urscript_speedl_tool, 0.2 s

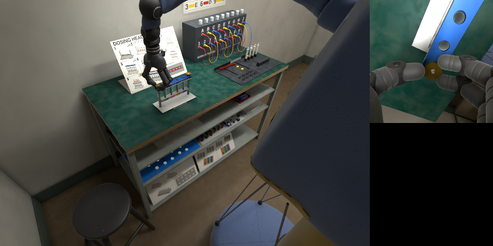R -137 535 830, 1 100 0, 87 -1 -50, 16, tips 0 -20 158, 15 18 160, -15 19 160. Base. Camera 1474, 0 68 73, 100 1 0

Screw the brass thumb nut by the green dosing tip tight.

speedl(in_tool([0.000, 0.000, 0.000, -0.02, -0.03, 1.73]), a=5)
rq_move(253)
set_thumb([0.000, 0.000, 0.000])
set_index([0.000, 0.000, 0.000])
set_middle([0.000, 0.000, 0.000])
set_base([0.000, 0.000, 0.00])
